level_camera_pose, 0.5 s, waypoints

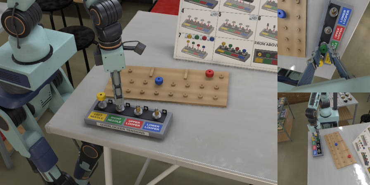R -125 782 953, 0 100 0, 18 0 -98, 25. Base. Camera 870, -5 63 77, 100 8 0
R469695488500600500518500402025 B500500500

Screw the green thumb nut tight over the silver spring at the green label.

R469695488500600501469501405016
